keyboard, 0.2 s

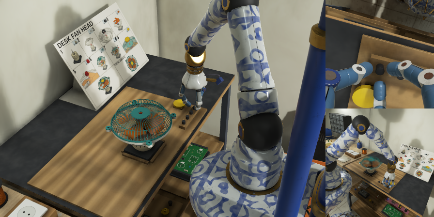R 83 915 1205, -1 100 -1, -68 -1 -74, 22, tips 0 -19 147, 17 10 146, -16 10 146. Base. Camera 960, -2 61 79, 100 4 0

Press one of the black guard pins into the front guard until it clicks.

> f7
